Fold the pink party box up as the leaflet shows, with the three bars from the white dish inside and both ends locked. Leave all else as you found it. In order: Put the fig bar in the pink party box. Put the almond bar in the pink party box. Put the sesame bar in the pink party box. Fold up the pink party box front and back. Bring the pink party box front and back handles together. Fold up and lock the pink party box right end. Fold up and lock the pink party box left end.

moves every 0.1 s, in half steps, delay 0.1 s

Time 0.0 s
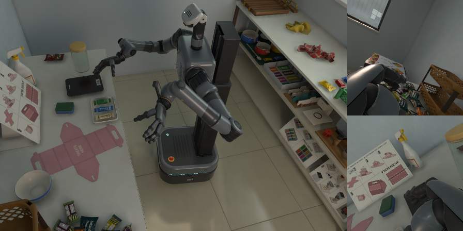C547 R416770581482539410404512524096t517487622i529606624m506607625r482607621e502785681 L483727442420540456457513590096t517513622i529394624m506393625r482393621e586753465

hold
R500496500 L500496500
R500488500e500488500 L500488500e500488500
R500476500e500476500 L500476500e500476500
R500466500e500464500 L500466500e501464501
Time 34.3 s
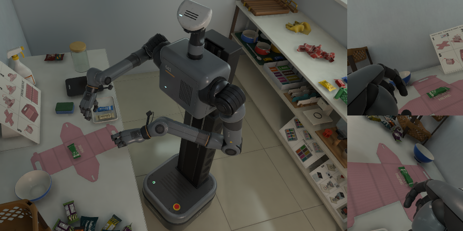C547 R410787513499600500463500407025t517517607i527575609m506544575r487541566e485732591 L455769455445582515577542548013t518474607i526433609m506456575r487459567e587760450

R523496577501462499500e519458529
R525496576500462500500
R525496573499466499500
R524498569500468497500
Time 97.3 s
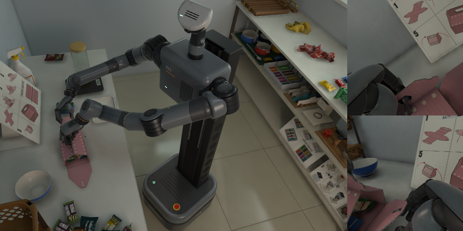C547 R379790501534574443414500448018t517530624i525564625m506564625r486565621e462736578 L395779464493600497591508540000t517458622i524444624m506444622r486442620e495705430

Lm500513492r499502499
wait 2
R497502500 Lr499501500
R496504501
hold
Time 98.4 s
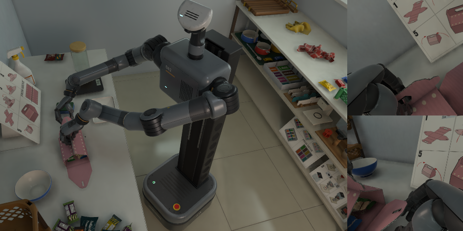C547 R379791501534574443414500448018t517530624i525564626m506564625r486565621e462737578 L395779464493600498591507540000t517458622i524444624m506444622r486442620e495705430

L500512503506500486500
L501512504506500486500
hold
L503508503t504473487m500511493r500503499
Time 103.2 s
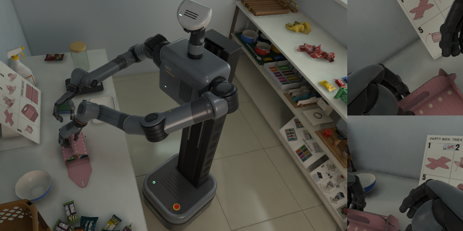C547 R386767486516581444405497469032t517523624i526571625m506571625r485572621e467734583 L399773457499600507592498540020t516471623i525435625m506434624r486435621e498702418

R533484419t500504499i500497499m500499499 L539478411527500513500e572498396
R529500434t501511498i499493498m500497499r500497500 L540498415532500514500
R524518450t500502500i500498500m500499500 L542516422532500514500
R519530459t501506499i500496500m500498500 L540524426532500514500t500499500i500501500m500501500r500501500
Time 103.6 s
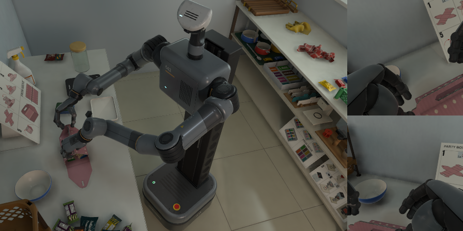C547 R392763469514582444404497471025t517527623i525567624m506569624r485569621e465742574 L406768439488596526592500540020t516471623i525435624m506435624r486434621e514701396

R515536466t500495501i500502501m500500501 L539528430534500515500t501497500i500502500
R512532472t500503500i500498500m500499500r500495500 L539530427535500514500t500499500i500501500
R507522485t501514496i499492498m500496499r501494500 L539534427532502514500t501496499i500502499m500501500e559512472
Rt500503500i500496500m500496500r500496500 L539538427531500512500t500502500i500499500m500499500e543498479
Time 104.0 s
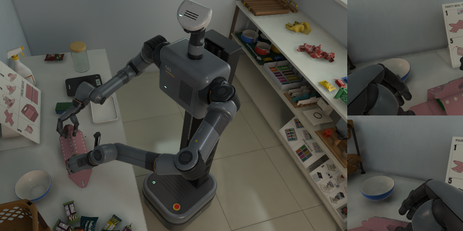C547 R396769461514582444404497471022t517528623i525566625m506568624r486568621e466746568 L415773424479585548592500540017t517470623i525436624m506436624r486435621e531709385

Rt500501501i500497500m500496500r500495500 L533550436522500509500t500501501i500500501m500500501
Ri500499501m500497501r500495500 L527558444511500506500i500499501
Rt499500501i500497500m500496500 L517552459
Rt500503500i500496500m500496500r500495500 L512538472
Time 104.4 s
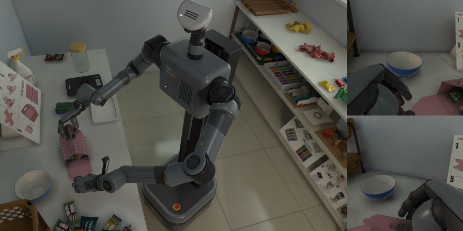C547 R396770461514582444404497471013t517533623i525561624m506564624r486561621e466746567 L422783411473574561592501540018t517470624i525436625m506435625r486435621e537709383

Rt500504500i500496500m500495500r500495500 L505520487
Rt500504500i500496500m500496500r500495500
Rt500504500i500496500m500495500r500495500 L500500500
Rt500504500i500496500m500495500
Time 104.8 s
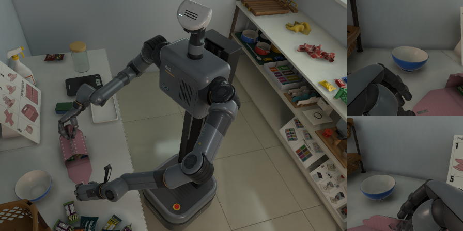C547 R396770461514582444404497471004t517537623i524557624m506558624r487555621e466746567 L423789407473574561592501540018t517470624i525436625m506436625r486435621e536709383

Rt500499500i500501500m500495500r500499500
Rt500505498i500497499m500499499r500498499
R503500500t502520492i499489495m500496497r500496498
R504500499t505534483i498481491m500492495r500495498
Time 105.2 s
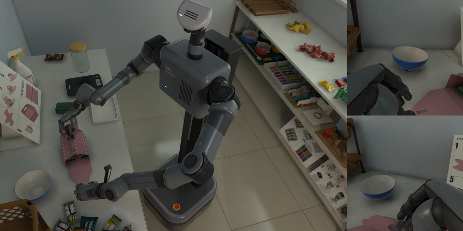C547 R396770461514582444404497471002t517536624i524555625m506555625r487553621e466746567 L423789407473574561592501540018t517470624i525436625m506436625r486435621e536709383

Rt506538479i498478489m500489494r500495498
hold
Rr500495498
hold
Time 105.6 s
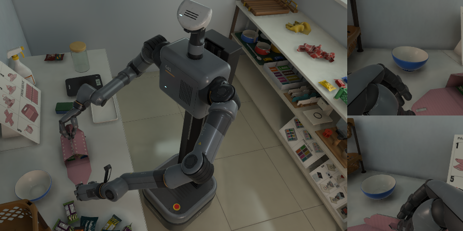C547 R397770460514582444404497471000t516540623i524554624m506555624r487552621e466747567 L423789407473574561592501540018t517470624i525436625m506436625r486435621e536709383

hold
R498496504497500500500
R495494510493500498500
R494492517489500494500
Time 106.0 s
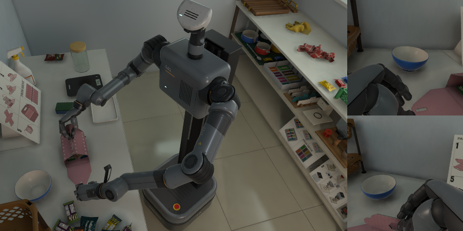C547 R397770460514582444404497471000t516541622i524554624m506555624r487551621e467747568 L423789407473574561592501540018t517470624i525436625m506436625r486435621e536709383

R492490521486500494500
R491486522486500494500
R491488522485500493500
R492488518486500494500
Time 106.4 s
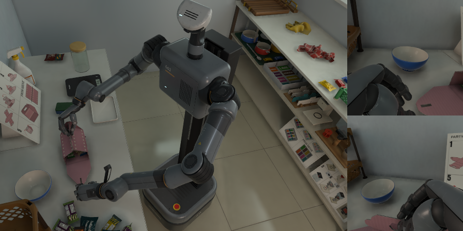C547 R395768464517575436404498471000t516541622i524554624m506555624r487550620e468745572 L423789407473574561592501540018t517470624i525436625m506436625r486435621e536709383

R493490515489502494500
R495492510492500497500
Rt507535480i498477488r500497499
R501500501500500500500
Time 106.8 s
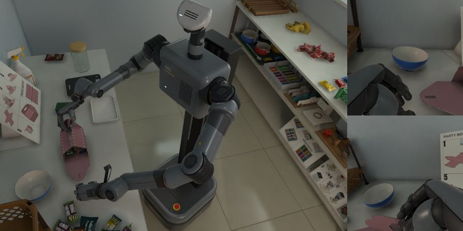C547 R393766467520569430404499472000t516541622i524554624m506555624r487550620e469743575 L423789407473574561592501540018t517470624i525436625m506436625r486435621e536709383

R500500500
hold
hold
hold
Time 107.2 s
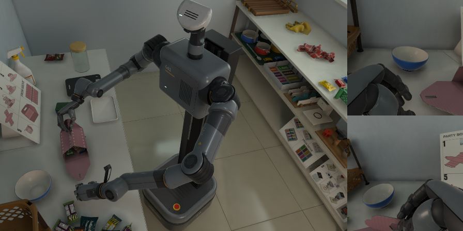C547 R393766467520568430404499472000t516541622i524554624m506555624r487550620e469743575 L423789407473574561592501540018t517470624i525436625m506436625r486435621e536709383

hold
hold
hold
hold
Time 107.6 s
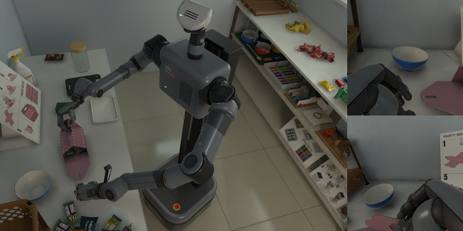C547 R393766467520568430404499472000t516541622i524554624m506555624r487550620e469743575 L423789407473574561592501540018t517470624i525436625m506436625r486435621e536709383

hold
L491510508500504500500
L481520518500506500500
L477526528500506500500
